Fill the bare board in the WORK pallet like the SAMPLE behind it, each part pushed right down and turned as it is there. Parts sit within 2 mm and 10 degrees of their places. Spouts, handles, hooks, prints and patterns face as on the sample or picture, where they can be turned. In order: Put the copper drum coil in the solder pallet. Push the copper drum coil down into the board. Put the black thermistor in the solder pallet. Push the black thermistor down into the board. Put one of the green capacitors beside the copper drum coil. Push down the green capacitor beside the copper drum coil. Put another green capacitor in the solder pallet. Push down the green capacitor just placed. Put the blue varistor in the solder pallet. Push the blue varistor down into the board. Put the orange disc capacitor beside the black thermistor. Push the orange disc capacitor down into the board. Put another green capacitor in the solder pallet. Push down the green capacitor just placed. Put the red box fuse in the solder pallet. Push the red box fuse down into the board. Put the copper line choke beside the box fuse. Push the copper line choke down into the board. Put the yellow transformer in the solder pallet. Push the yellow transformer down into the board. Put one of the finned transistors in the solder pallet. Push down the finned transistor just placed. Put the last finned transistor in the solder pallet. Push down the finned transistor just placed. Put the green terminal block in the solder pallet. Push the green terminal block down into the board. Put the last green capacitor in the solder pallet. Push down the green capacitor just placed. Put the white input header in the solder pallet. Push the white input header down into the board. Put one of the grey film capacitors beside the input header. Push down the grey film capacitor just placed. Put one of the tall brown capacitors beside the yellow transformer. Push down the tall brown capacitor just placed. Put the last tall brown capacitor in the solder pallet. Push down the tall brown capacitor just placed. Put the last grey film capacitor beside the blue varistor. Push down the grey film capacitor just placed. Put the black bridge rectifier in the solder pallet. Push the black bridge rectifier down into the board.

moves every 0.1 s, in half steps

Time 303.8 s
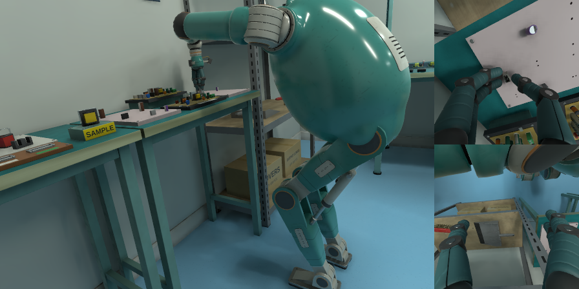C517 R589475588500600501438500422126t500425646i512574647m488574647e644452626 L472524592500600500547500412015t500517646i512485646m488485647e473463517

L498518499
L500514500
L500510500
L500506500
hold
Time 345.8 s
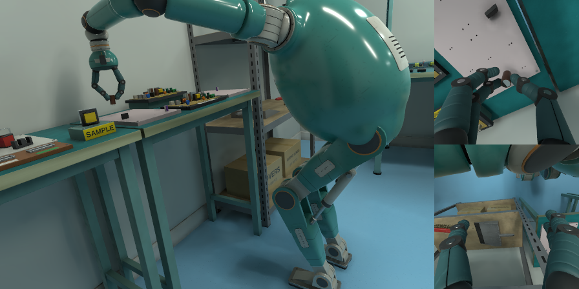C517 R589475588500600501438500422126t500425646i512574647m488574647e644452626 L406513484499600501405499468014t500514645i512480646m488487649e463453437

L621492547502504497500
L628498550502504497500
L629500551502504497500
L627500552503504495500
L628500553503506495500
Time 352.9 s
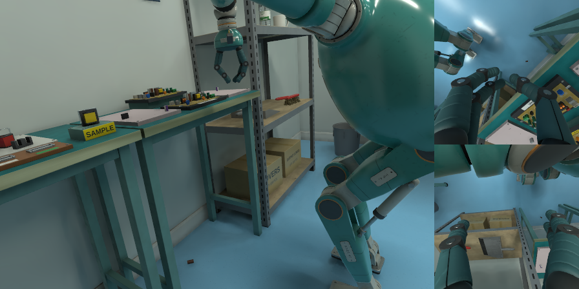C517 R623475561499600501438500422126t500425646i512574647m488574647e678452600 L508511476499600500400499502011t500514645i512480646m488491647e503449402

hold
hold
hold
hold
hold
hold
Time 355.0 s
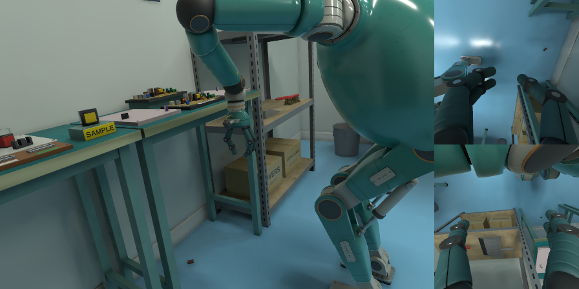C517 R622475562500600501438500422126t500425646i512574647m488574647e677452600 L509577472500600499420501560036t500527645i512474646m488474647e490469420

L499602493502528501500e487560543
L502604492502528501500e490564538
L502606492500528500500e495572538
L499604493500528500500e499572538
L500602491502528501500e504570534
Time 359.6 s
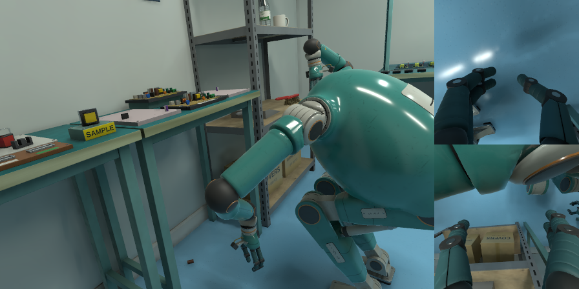C517 R613552570513599491438501422126t500425646i512574647m488574647e660527614 L510692469500600499453501588036t500527645i512474646m488474647e491584414

R492544507497500498500e489544508 L499542502e505550491
R492540507e491540509 L497540501e507546492
R494530503e493530505 L497534501e507540492
R496524503e494524503 L500530500e508538490
R496518503501500498500e495520502 L500528500502500501500e509536489
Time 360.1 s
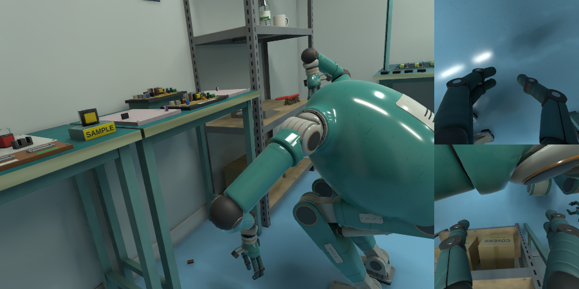C517 R611560571513599489438500422126t500425646i512574647m488574647e658537616 L509700469500600500453501588036t500527645i512474646m488474647e493596412

R499514502e496516500 L500522500e511532488
R500508500 L500514500e515526490
L502506501e513514493
L500504500e506506497
hold
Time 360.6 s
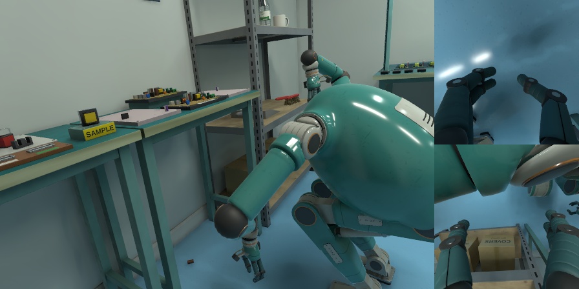C517 R611562571514598490438501421126t500425646i512574647m488574647e657539616 L509704469500600500453500588036t500527645i512474646m488474647e496601410

hold
hold
L500500500
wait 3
L500500500
hold
L497500501
L490502501
L474506506
L451510509
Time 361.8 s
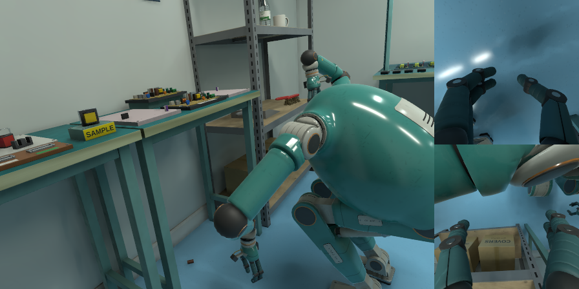C517 R611562571514598490438501421126t500425646i512574647m488574647e657539616 L507704469500600500453500588036t500527645i512474646m488474647e495601410

L429512513500502500500
L413516516
L408518517500502500500
L405518518
L403516517500502500500
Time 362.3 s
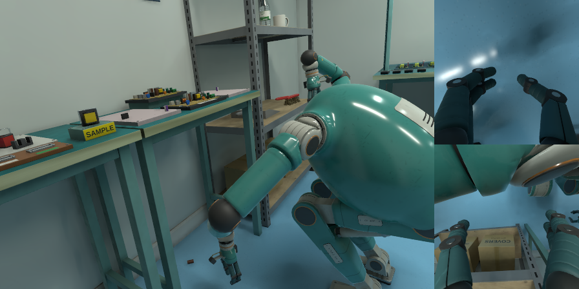C517 R611562571514598490438501421126t500425646i512574647m488574647e657539616 L484709474500600500454500589036t500527645i512474646m488474647e491601417

L403518517
L411516517
L421514515500502500500
L441510511
L465506506
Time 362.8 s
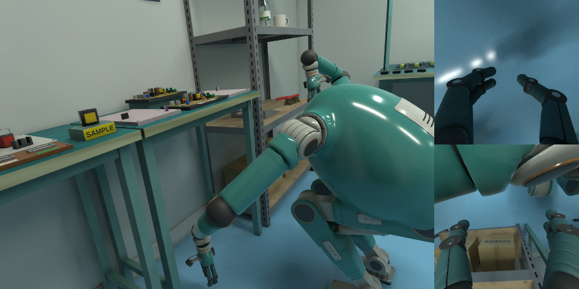C517 R611562571514598490438501421126t500425646i512574647m488574647e657539616 L462712478501600500455500589036t500527645i512474646m488474647e489605428

L485504503
L496502500
hold
hold
B504501496
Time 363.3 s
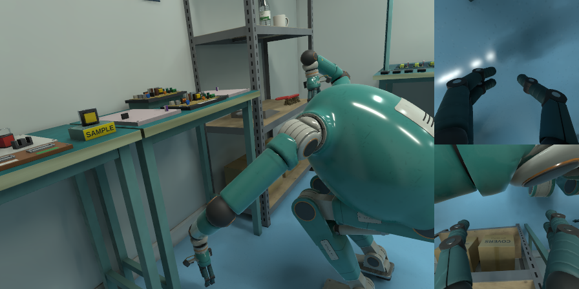C517 R611562571514598490438501421126t500425646i512574647m488574647e657539616 L460713478500600500455500590036t500527645i512474646m488474647e489605429

B515505483
B530510466
B543514452
B550516445
B550515446
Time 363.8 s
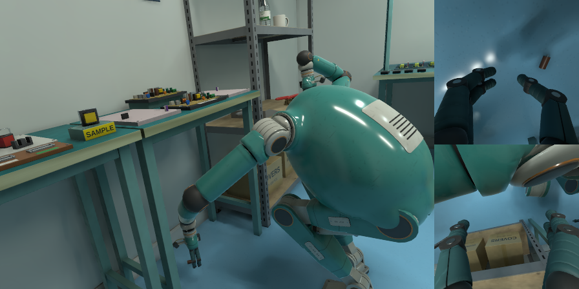C517 R607562579512598488427501432126t500425646i512574647m488574647e659539617 L444713511500600500470500595036t500527645i512474646m488474647e467605454

B543513452
B531510464
B515505482
hold
hold
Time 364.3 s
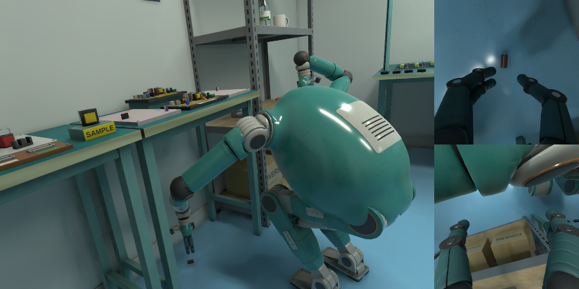C517 R606562585511598486421501439126t500425646i512574647m488574647e661539618 L437713531500600499478501598036t500527645i512474646m488474647e453605477

hold
hold
hold
L498510499t500499500i500501500m500502500
L496522495500502500500t500498500
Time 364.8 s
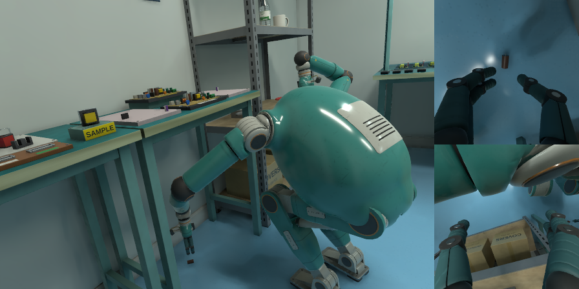C517 R606562584511598487421501438126t500425646i512574647m488574647e661539618 L437714530500600500478500598035t500527645i512474646m488474647e453606476

L494536494t500494499i500504499m500505499
L490544492500504500500t500499500i500501500m500501500
L493544496t500496499i500503499m500504499
L495536497t500502501i500500501m500499501
L497526498
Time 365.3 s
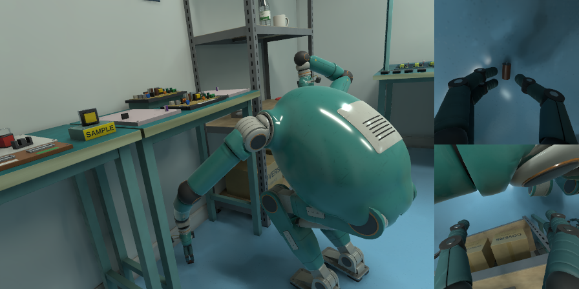C517 R606562584511598487421501438126t500425646i512574647m488574647e661539618 L435725528500600500480500598029t500524645i512477646m488477646e458612481

L498516499i500499501
Lt500501500m500499500
hold
hold
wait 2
L500506500
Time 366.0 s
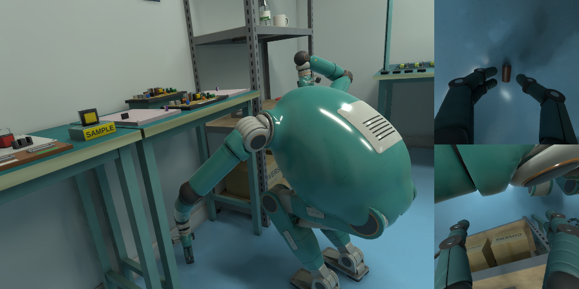C517 R606562584511598487421501438126t500425646i512574647m488574647e661539618 L435726528500600500480500598032t500525645i512476647m488476647e459614483

L501514498
L502518501
L500518500
L500516500
L501514498
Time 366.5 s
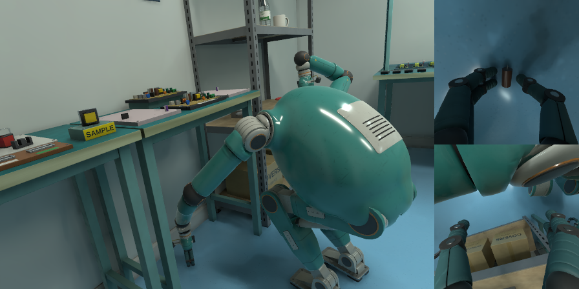C517 R606562584511598487421501438126t500425646i512574647m488574647e661539618 L435730528500600500480500598032t500525645i512476647m488476647e462617486

L500508500
L500506500
hold
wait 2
L499508497502500501500
hold
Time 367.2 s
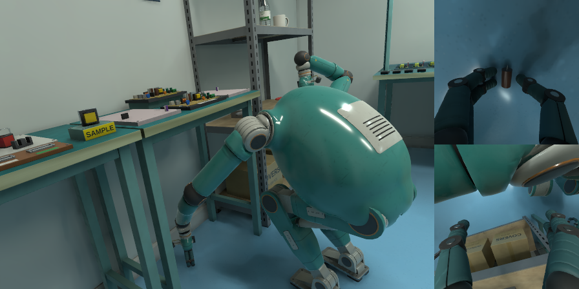C517 R606562584511598487421501438126t500425646i512574647m488574647e661539618 L435731529500600500480500598032t500525645i512476646m488476647e462617486

hold
L500502500m500501500
L500498500
L499496497
L499494497
